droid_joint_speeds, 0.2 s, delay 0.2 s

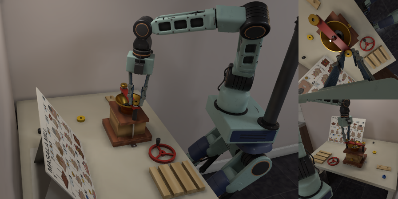R joints -67 36 -80 103 38 73 82, 473 79 209, 1 1 -100, -97 26 -1, 27. Torso joints 303. Camera 648 1058 783, -19 -85 -50, -98 16 11

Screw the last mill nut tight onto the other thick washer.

[0.00, 0.49, -0.40, -0.01, 0.47, 0.37, 1.87, 0.87, 0.002]
